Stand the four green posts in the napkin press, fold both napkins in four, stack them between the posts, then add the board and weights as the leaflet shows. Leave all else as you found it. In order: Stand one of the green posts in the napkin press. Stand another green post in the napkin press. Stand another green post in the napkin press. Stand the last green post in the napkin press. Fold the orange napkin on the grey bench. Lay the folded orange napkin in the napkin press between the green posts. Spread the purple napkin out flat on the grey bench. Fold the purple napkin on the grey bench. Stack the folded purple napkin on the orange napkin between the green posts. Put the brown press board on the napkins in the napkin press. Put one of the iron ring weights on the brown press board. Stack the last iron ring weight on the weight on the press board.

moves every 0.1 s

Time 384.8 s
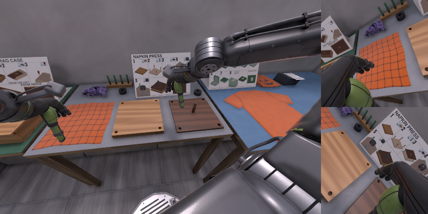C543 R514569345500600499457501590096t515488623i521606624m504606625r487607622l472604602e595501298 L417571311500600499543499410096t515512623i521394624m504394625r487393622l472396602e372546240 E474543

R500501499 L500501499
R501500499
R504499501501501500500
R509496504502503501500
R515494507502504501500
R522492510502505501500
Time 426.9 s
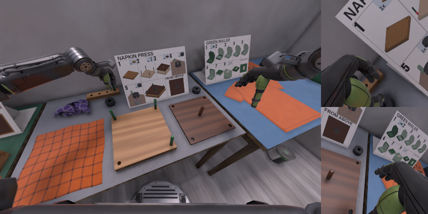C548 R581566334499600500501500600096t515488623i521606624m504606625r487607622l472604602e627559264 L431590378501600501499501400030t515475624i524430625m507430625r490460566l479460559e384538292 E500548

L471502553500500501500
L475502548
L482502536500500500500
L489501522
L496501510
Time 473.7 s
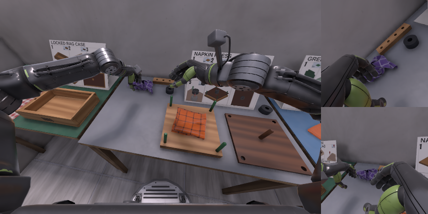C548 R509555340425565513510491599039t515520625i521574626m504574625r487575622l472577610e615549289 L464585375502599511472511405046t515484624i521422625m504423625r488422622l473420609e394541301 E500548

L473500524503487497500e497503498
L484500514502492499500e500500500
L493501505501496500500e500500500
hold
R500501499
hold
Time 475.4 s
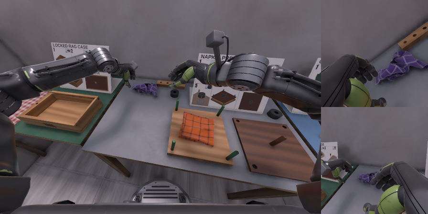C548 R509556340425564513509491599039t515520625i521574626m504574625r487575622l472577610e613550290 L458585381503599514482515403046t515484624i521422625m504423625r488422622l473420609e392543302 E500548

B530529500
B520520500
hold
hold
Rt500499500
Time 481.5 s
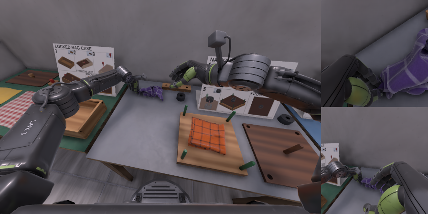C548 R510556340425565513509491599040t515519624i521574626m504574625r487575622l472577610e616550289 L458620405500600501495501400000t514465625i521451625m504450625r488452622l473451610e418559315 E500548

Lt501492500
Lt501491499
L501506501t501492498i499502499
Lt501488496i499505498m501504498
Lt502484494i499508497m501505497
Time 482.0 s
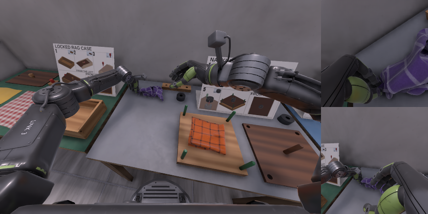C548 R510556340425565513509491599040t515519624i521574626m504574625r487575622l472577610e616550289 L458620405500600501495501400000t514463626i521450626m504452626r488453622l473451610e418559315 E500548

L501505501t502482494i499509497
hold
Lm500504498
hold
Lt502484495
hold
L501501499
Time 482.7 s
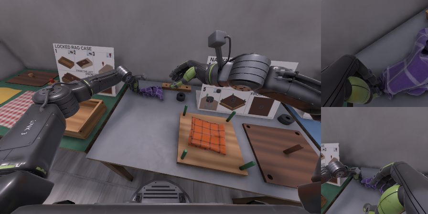C548 R510556340425565513509491599040t515519624i521574626m504574625r487575622l472577610e616550289 L458620405500600501495501400000t515462625i521450625m504453625r488453622l473451610e418559315 E500548

L501495496
L501484493
L502470488
L502462482
L503460478502500500500e478475489
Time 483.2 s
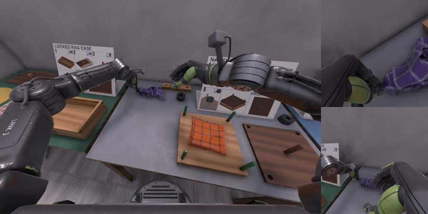C548 R510556340425565513509491599040t515519624i521574626m504574625r487575622l472577610e616550289 L458606398500600501496501400000t515462625i521450626m504453625r488453622l473451610e411553313 E500548

L503460474504501500500
L503459468506501500500
L503459463508502499500
L503458460510502499500
L503458458511502499500e470483474
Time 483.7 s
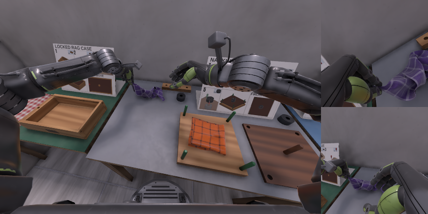C548 R510556340425565513509491599040t515519624i521574626m504574625r487575622l472577610e616550289 L459584380502599517493517402000t514461625i521450626m504455625r488453622l473451610e396543303 E500548

L504459457511502499500e475482475
L504459458510502499500
L504459458510502499500
L503458460511502499500
L503459462511502499500
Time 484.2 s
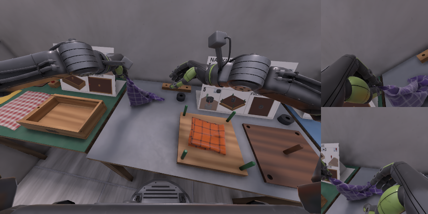C548 R510556340425565513509491599040t515519624i521574626m504574625r487575622l472577610e616550289 L460560358505593537491538408000t514461625i521450625m504455625r488453622l473451610e385536291 E500548

L503459468510502499500
L503459475509503499500e492485483
L503458484509502499500
L502458492509502499500
L502459498508502499500
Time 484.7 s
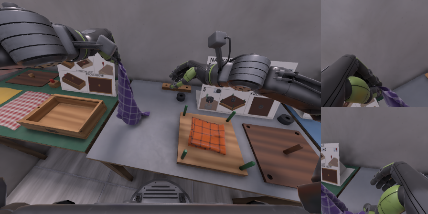C548 R510556340425565513509491599040t515519624i521574626m504574625r487575622l472577610e616550289 L461537348509584553488554417000t514461625i521450625m504455624r488453622l473451610e381529284 E500548

L501458500508502499500
L501458500509501499500e500487493
L501458500509501499500
L501460500508502500500
L501463500507502499500
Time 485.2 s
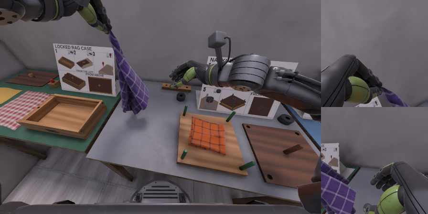C548 R510556340425565513509491599040t515519624i521574626m504574625r487575622l472577610e616550289 L461514348512575565487566426000t514461625i521450625m504455624r488453622l473451610e382523282 E500548

L501471501506501499500
L501481501505500500500
L502491501503500500500
L502497501
hold
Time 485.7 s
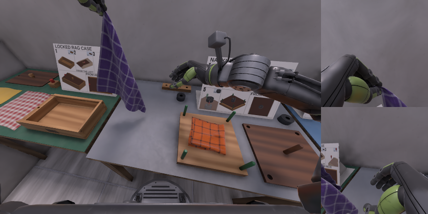C548 R510556340425565513509491599040t515519624i521574626m504574625r487575622l472577610e616550289 L461506348513571569487570430000t514461625i521450625m504455624r488453622l473451610e383521282 E500548

hold
hold
hold
L501502502
L501503503
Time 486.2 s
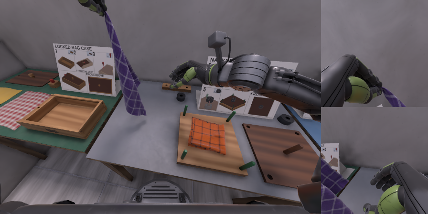C548 R510556340425565513509491599040t515519624i521574626m504574625r487575622l472577610e616550289 L461506349513571569487570430000t514461625i521450625m504455624r488453622l473451610e383521282 E500548

L502503504
L502502503
hold
hold
hold
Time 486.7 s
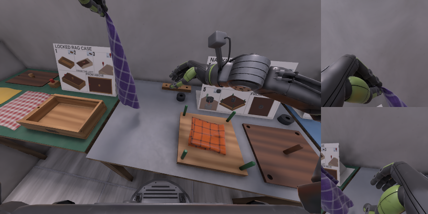C548 R510556340425565513509491599040t515519624i521574626m504574625r487575622l472577610e616550289 L461506349513571569487570430000t514461625i521450625m504455624r488453622l473451610e383521283 E500548

hold
hold
hold
hold
hold
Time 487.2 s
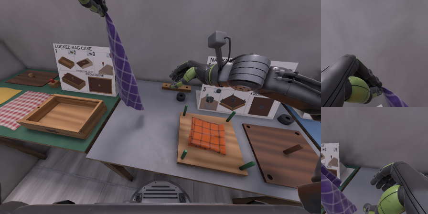C548 R510556340425565513509491599040t515519624i521574626m504574625r487575622l472577610e616550289 L461506349513571569487570430000t514461625i521450625m504455624r488453622l473451610e383521283 E500548

hold
hold
hold
hold
hold
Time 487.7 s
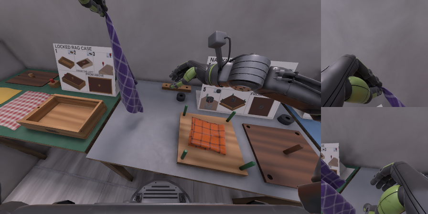C548 R510556340425565513509491599040t515519624i521574626m504574625r487575622l472577610e616550289 L461506349513571569487570430000t514461625i521450625m504455624r488453622l473451610e383521283 E500548

hold
hold
hold
hold
hold
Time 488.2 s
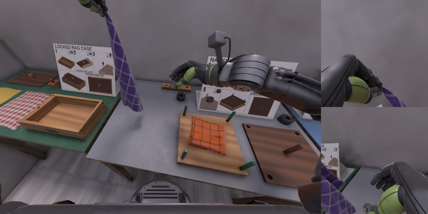C548 R510556340425565513509491599040t515519624i521574626m504574625r487575622l472577610e616550289 L461506349513571569487570430000t514461625i521450625m504455624r488453622l473451610e383521283 E500548

hold
hold
hold
hold
hold
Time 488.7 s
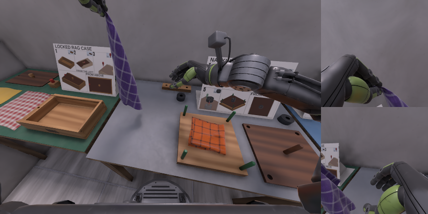C548 R510556340425565513509491599040t515519624i521574626m504574625r487575622l472577610e616550289 L461506349513571569487570430000t514461625i521450625m504455624r488453622l473451610e383521283 E500548

hold
hold
hold
hold
hold
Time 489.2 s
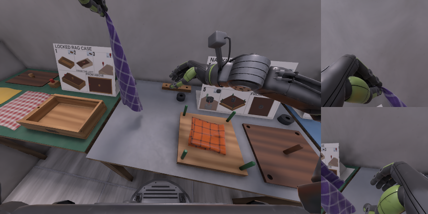C548 R510556340425565513509491599040t515519624i521574626m504574625r487575622l472577610e616550289 L461506349513571569487570430000t514461625i521450625m504455624r488453622l473451610e383521283 E500548

hold
hold
hold
hold
hold
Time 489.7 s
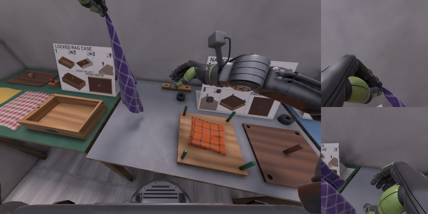C548 R510556340425565513509491599040t515519624i521574626m504574625r487575622l472577610e616550289 L461506349513571569487570430000t514461625i521450625m504455624r488453622l473451610e383521283 E500548

hold
hold
hold
hold
hold
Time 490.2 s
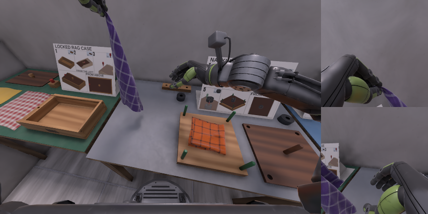C548 R510556340425565513509491599040t515519624i521574626m504574625r487575622l472577610e616550289 L461506349513571569487570430000t514461625i521450625m504455624r488453622l473451610e383521283 E500548

hold
hold
hold
hold
hold
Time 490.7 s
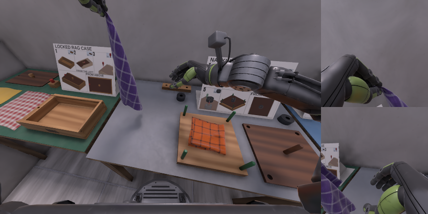C548 R510556340425565513509491599040t515519624i521574626m504574625r487575622l472577610e616550289 L461506349513571569487570430000t514461625i521450625m504455624r488453622l473451610e383521283 E500548

hold
R495505505499498502500t500501500i500499500r500498500l500498500 L501501501500503500500
R488509509499496505500t500505499i500496499m500498499 L500501501500506500500
R478515516498494508500t500501500i500499500m500499500 L499502502500511500500
R469519521497492512500t500505500i500497500m500498500 L499502503500515500500e487513487
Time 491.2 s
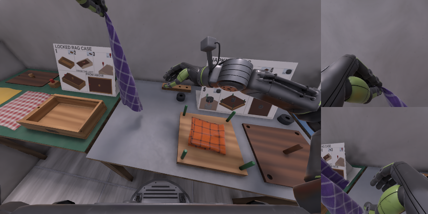C548 R502560344419558506503494600036t515521624i521572625m504573625r487573622l472575610e613554293 L461506349521571567479570432000t513461625i521450625m504455624r488453622l473451610e381524281 E500548

R463522524496490514500t500499500i500501500 L499502503500517500500
R463523524496490514500 L500501502500517500500
R467521522496491513500i500501500 L501501501500517500500
R472518520497492512500e476513516 L500501501500518500500
R480513515498494508500 L500501502500518500500
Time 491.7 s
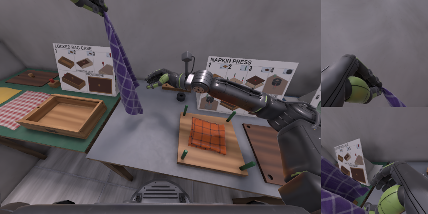C548 R484569354408537487486500599036t515521624i521572625m504572625r487573622l472575610e601565302 L461506349541571557458570442000t513461625i521451625m504455624r488453622l473451610e376531276 E500548

R488508509499497505500 L499501503500517500500
R495504505 L500501502500517500500
L501501502500518501500
L501501502500518501500
L501502503500517500500e504506510
